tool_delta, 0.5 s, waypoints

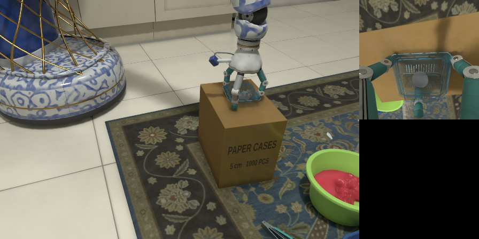R 182 434 738, 0 100 0, 46 0 89, 91, tips 0 -57 146, 51 28 146, -40 21 146. Camera 693, 0 58 82, 100 0 0

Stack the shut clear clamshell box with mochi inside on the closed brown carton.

R501500501500500500518t500489500i509506500m486509500
